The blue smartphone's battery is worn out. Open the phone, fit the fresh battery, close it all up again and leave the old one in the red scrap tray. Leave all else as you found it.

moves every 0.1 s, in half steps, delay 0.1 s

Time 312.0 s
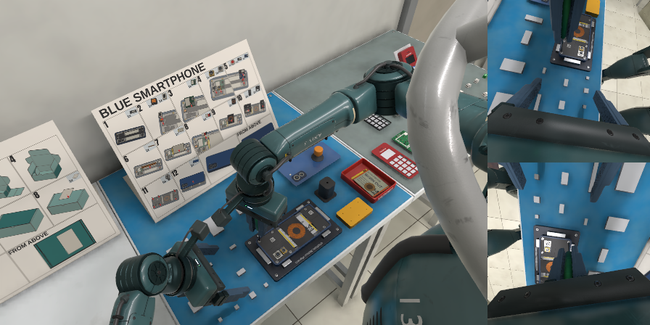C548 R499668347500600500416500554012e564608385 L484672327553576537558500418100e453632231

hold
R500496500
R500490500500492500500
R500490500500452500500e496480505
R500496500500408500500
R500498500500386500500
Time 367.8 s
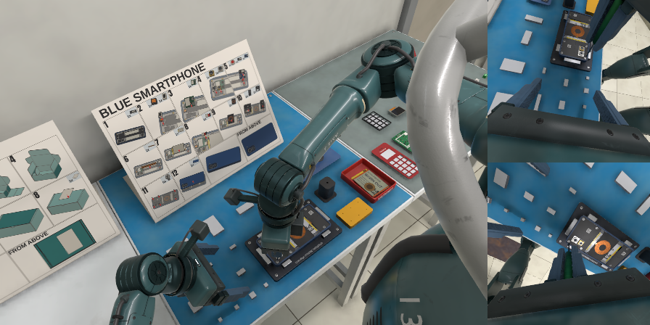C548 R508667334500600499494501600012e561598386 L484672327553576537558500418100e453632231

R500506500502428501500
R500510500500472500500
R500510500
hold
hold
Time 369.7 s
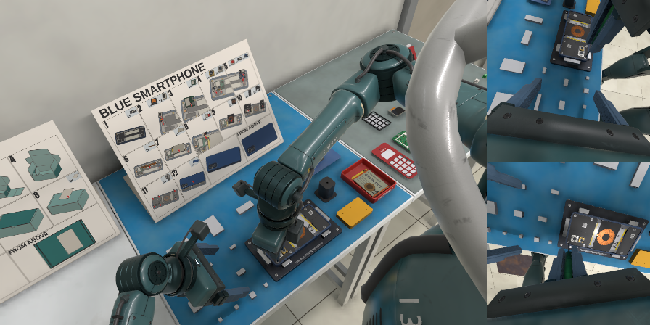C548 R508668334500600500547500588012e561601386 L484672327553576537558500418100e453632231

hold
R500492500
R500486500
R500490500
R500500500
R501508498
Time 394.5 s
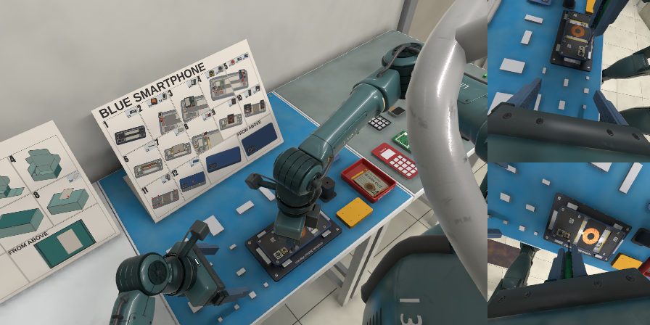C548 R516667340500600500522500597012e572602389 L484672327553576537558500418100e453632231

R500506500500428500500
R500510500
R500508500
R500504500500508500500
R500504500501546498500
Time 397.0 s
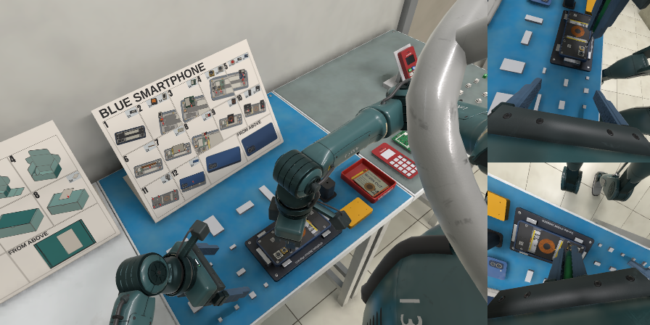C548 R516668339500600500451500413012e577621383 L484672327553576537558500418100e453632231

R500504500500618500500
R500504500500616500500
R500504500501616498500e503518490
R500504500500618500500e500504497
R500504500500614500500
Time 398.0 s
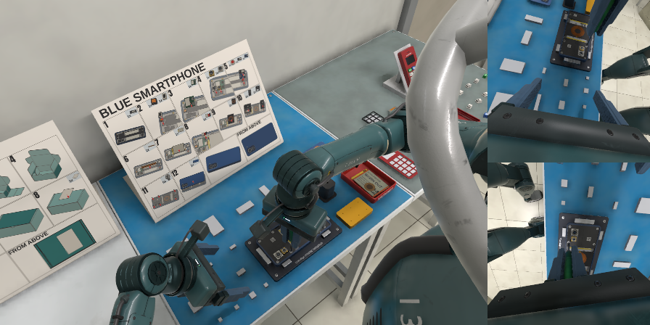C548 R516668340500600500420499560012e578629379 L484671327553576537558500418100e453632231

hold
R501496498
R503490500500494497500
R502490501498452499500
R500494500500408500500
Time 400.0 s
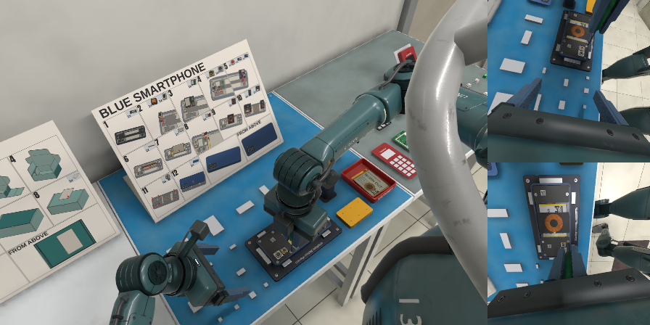C548 R517667339500600500581500442012e574609388 L484671327553576537558500418100e453632231

R500500500498380499500
R500498500498380499500
R499498502500380500500
R499500502500378500500
R498500499500378500500
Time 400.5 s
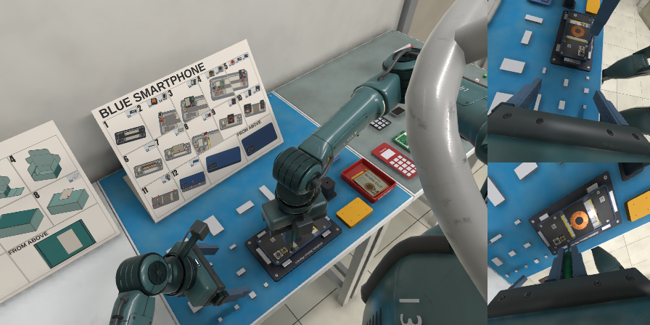C548 R516667340500600500584500555012e572603389 L484672327553576537558500418100e453632231

R498502499500380500500
R500500500500380500500
R500502500500380500500e495478503
R498502499500388500500
R498506499500428500500
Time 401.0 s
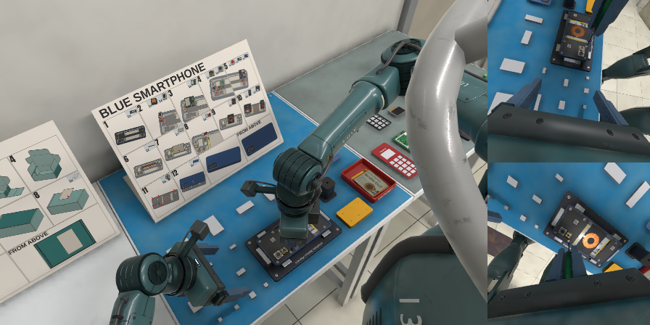C548 R516667340500600500490500600012e571599389 L484671327553576537558500418100e453632231

R500510500500470500500
hold
R501504498
hold
hold
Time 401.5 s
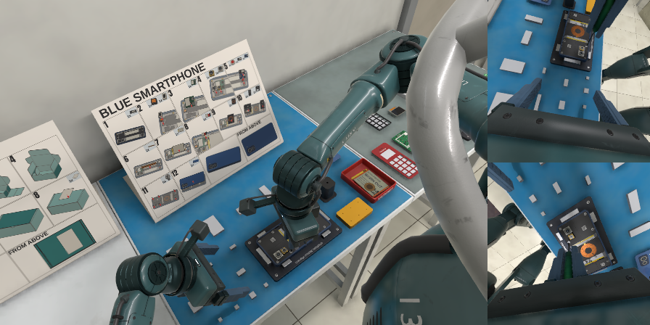C548 R516668340500600500468500595012e570599389 L484672327553576537558500418100e453632231

hold
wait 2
R502504501498550499500
R502504501498598499500
R502504501500618500500
R502504501501616498500
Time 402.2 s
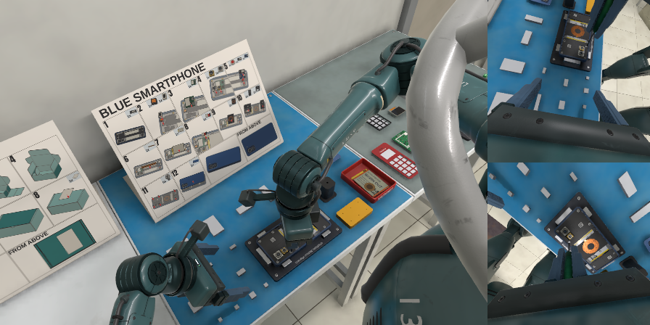C548 R516668340500600500512500599012e572601389 L484672327553576537558500418100e453632231

R503504500500590500500
R503504500500560500500
R503504500498544499500
R502504501498542499500
R502504501498542499500
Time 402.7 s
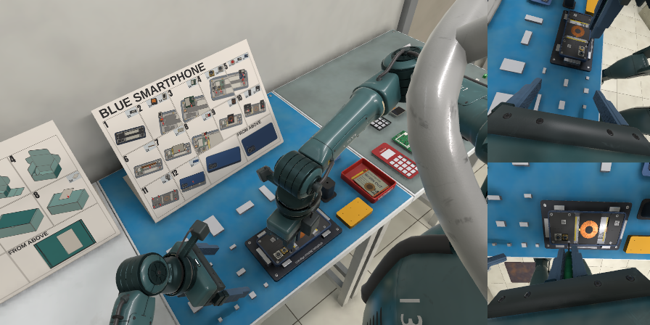C548 R516668340500600500569500572012e573604389 L484672327553576537558500418100e453632231

R500504500500542500500
R500504500500540500500e498502499
R500504500500540500500
R500500500500498500500
hold
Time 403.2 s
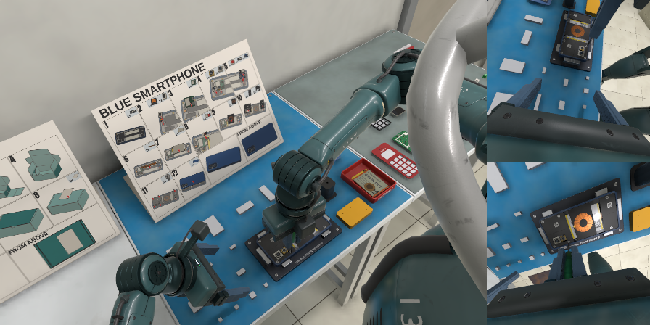C548 R516668340500600500589500545012e573605388 L484672327553576537558500418100e453632231

hold
hold
hold
R500496500
R497490503500496500500
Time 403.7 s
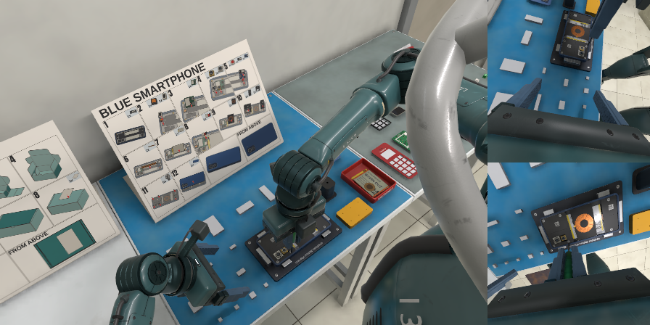C548 R516668340500600500585500553012e573605388 L484671327553576537558500418100e453632231

R490486515500472500500
R481488529500446500500
R470494542500434500500
R462498552500432500500
R466504547500432500500
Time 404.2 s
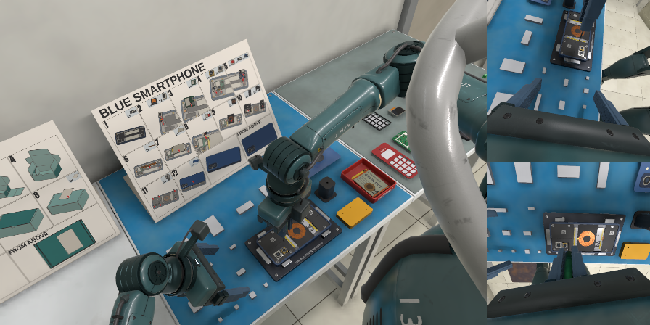C548 R511666346500600500559500581012e572601389 L484672327553576537558500418100e453632231

R475508536500432500500
R487506518502432501500
R495502506502432501500
R500500500500430500500
R500500500500436500500
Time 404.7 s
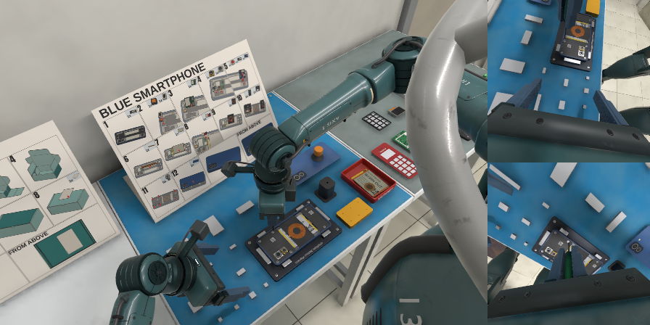C548 R507667353500600500495500600012e571599389 L484672327553576537558500418100e453632231

R500500500500460500500
R500500500500484500500
hold
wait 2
R500500497
hold
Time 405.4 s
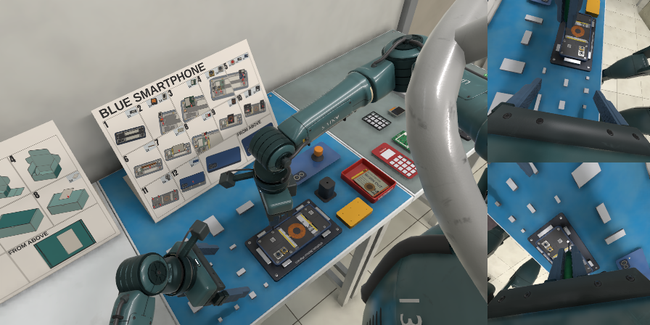C548 R507667353500600500476500597012e571599389 L484672327553576537558500418100e453632231

hold
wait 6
R500502500
hold
R500502500
R501502498
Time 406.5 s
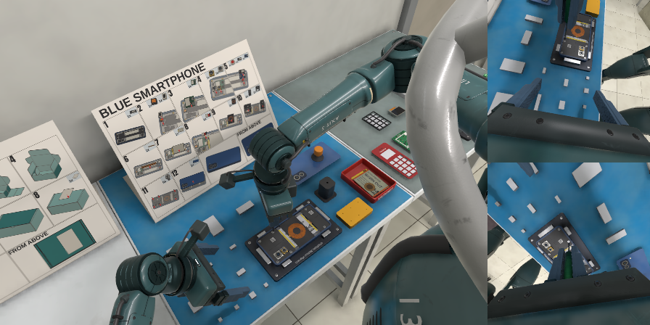C548 R507667352500600500476500597012e571599389 L484672327553576537558500418100e453632231

hold
R500502500
R500502500
R500502500
hold
R500504500500508500500
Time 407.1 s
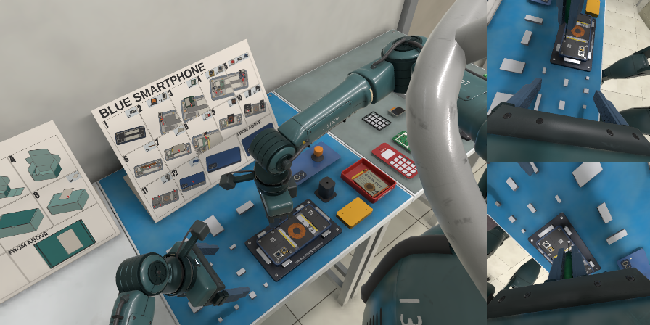C548 R507668352500600500476500597012e571599389 L484672327553576537558500418100e453632231

R500504500500548500500
R500502500500594500500
R500502500500618500500
R500502500500622500500
R500500503500622500500
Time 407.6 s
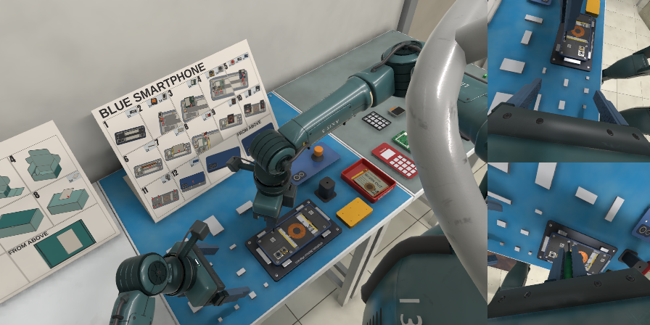C548 R507668352500600500542500591012e571601389 L484672327553576537558500418100e453632231

R500502503500622500500
R502502501500622500500
R502502501502622501500
R502502501502622501500e504510498
R500502500500622500500
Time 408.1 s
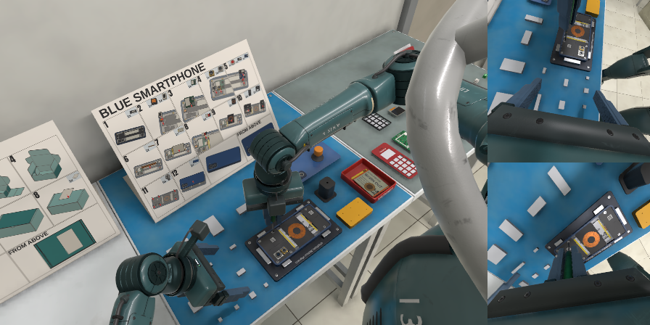C548 R507668352500600500600500492012e573606388 L484672327553576537558500418100e453632231

R501502498500622500500
R501502498500622500500
R501504498500622500500
R500504500500622500500
R500502500500622500500
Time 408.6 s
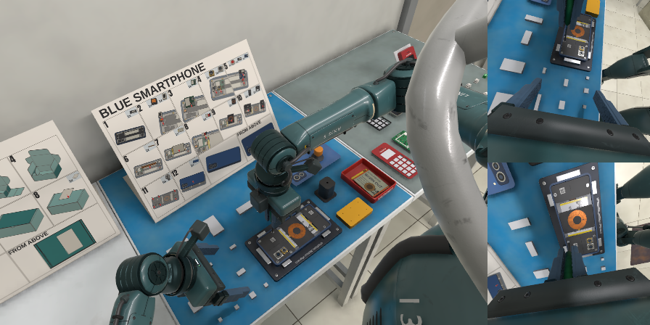C548 R507668352499600500548500412012e574610387 L484672327553576537558500418100e453632231

R500502500500622500500
R500502500500622500500
R500502500501622498500
R500502500500622497500e498516493
R500502500500622500500
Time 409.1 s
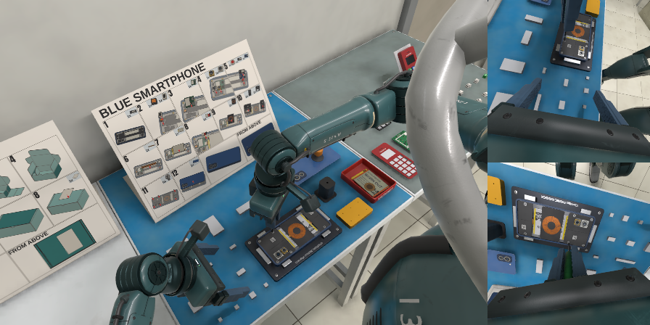C548 R507668352500600500443500418012e575615385 L484672327553576537558500418100e453632231

R501502498500622500500
R501502498500622500500
R502502501498622499500
R502502501498618499500
R503502500500602497500
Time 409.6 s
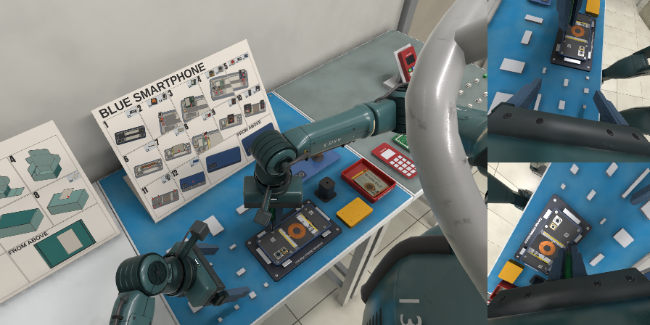C548 R507668352499600500403499524012e576622383 L484672327553576537558500418100e453632231

R503502500500580497500
R503502500500546497500
hold
hold
R503502500498500499500
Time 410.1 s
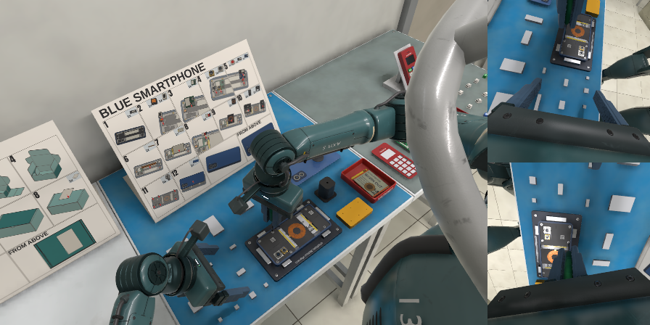C548 R507668352499600501419499559012e575624381 L484672327553576537558500418100e453632231

hold
hold
R503496497
R503490497500490497500
R501492498501450498500
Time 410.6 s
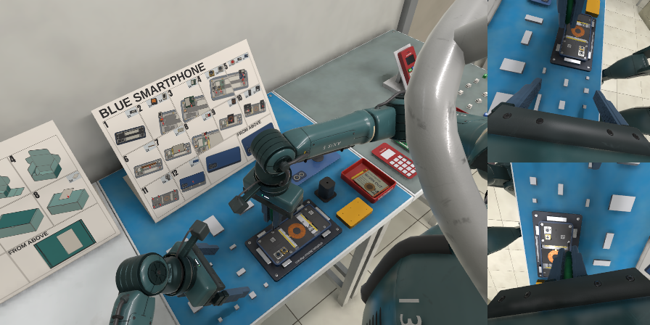C548 R507668352500600500419500559012e576624381 L484672327553576537558500418100e453632231

R500496500500410500500
R499498502500388500500
R500500500500384500500
R501500498500384500500
R500500500500384500500
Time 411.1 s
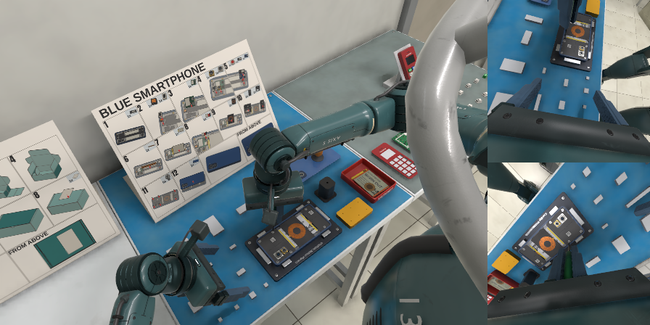C548 R507667352500600501405500468012e575618384 L484672327553576537558500418100e453632231

R500500500500382500500
R500500500500384500500e498472512
R502500501500384500500
R502500501498384499500
R500500500498382499500
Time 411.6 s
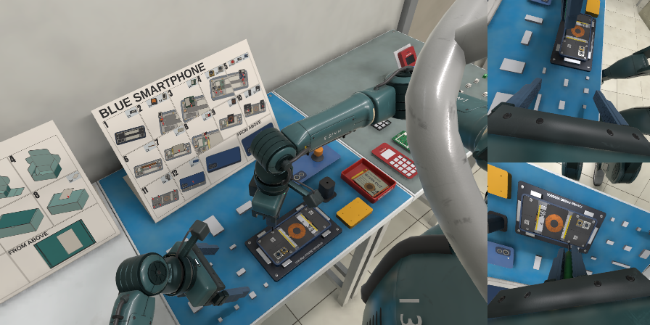C548 R508667352500600500482500402012e574612386 L484672327553576537558500418100e453632231

R499498502500384500500
R500498500500384500500
R502500501500384500500
R500500503500382500500
R499500502500382500500
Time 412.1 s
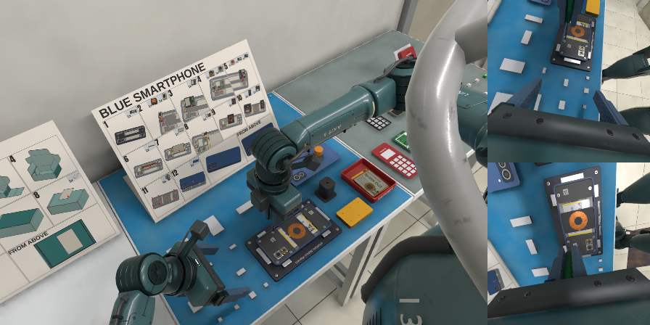C548 R508667352500600500570500428012e574609388 L484672327553576537558500418100e453632231

R500500500498382499500
R500500500498384499500
R500500500500384500500
R499498502500384500500
R500498500500384500500
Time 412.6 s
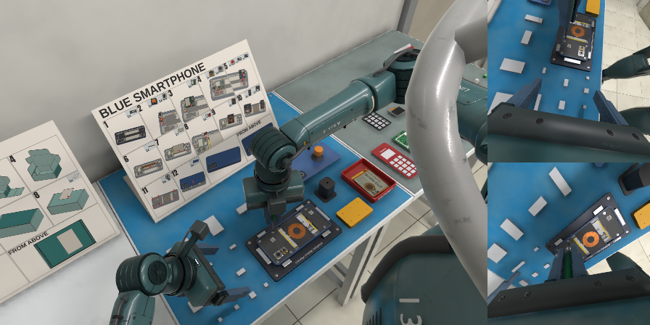C548 R507667352500600500593500536012e573604389 L484672327553576537558500418100e453632231

R498500499500384500500
R500500500500382500500
R500500500500382500500e493480502
R500502500500384500500
R498504499500392500500
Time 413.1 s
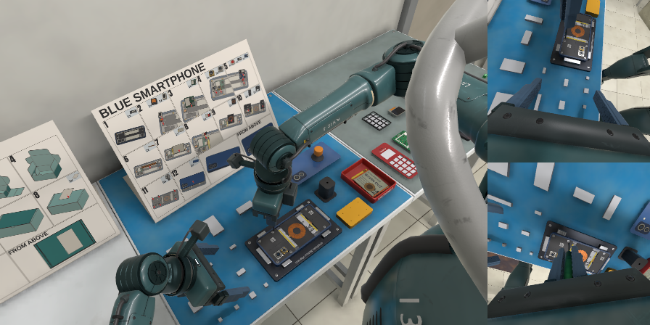C548 R507667352500600500525500597012e572601389 L484672327553576537558500418100e453632231

R500506500500430500500
R500508500500472500500
R500508500
R500506500500508500500
R500504500500546500500
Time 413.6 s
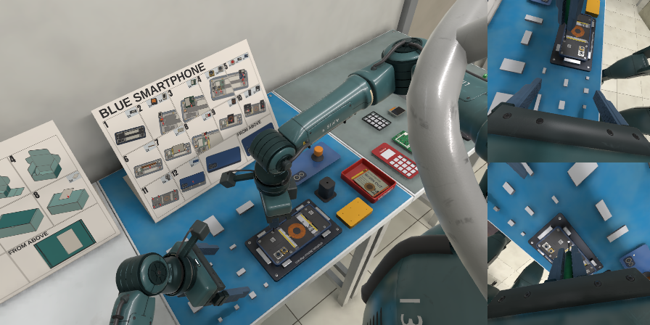C548 R507668352500600500485500599012e571600389 L484671327553576537558500418100e453632231

R499502502500590500500
R499502502500612500500
R499502502500618500500
R502502501502618501500
R502502501502618501500
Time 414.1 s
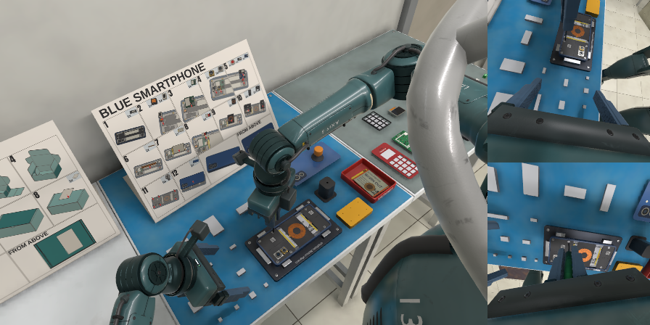C548 R507668352500600500562500579012e572603389 L484672327553576537558500418100e453632231

R502504501500616500500
R502504501500616500500
R502504501500618500500e503512497
R502504501500618500500
R502504501500618500500
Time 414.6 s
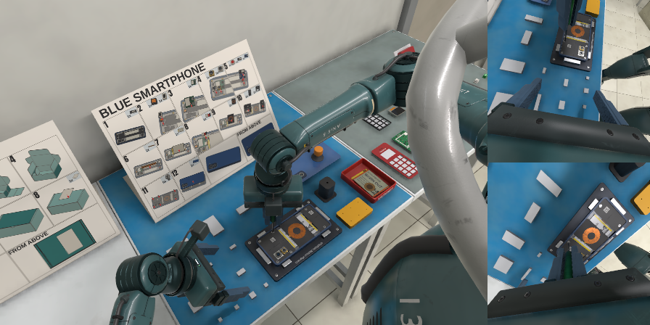C548 R507668352500600500599500486012e573606388 L484672327553576537558500418100e453632231

R502504501501618498500
R503504500501618498500
R503504500500616500500
R503504500500616500500
R500504500498618499500
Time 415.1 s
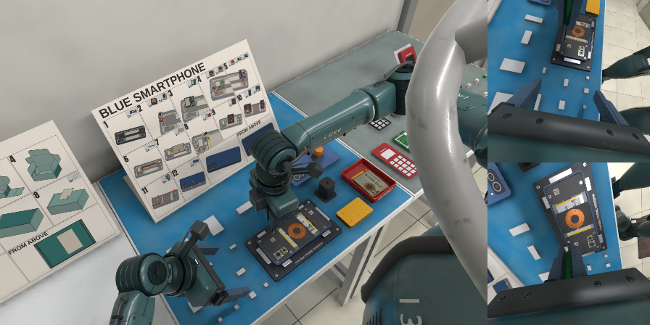C548 R507668352499600500528501404012e574612387 L484672327553576537558500418100e453632231

R500504500500618497500
R501504498500618500500
R501504498500618500500e502516494
R501504498500616500500
R501504498498618499500
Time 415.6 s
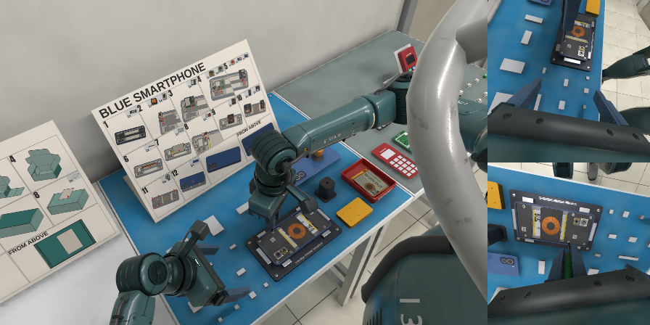C548 R507668352499600501439500421012e575616385 L484672327553576537558500418100e453632231

R501502498498618499500
R501504498498616499500
R501504498500618500500
R501504498500618500500
R500504500500614500500
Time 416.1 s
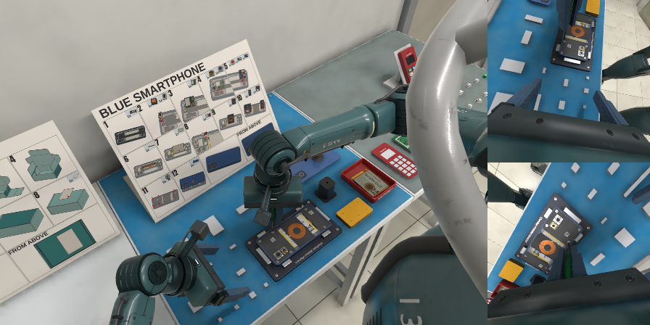C548 R507668352500600501403500524012e575622382 L484671327553576537558500418100e453632231

R500506500498598499500
R500506500499578502500
R500506500500546500500
hold
hold
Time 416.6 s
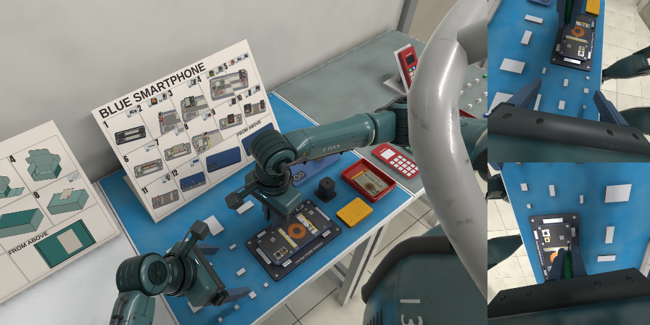C548 R507668352500600501430500572012e575626380 L484671327553576537558500418100e453632231

hold
R500498500
R501490498499494502500
R501490498499454502500
R500494500500408500500
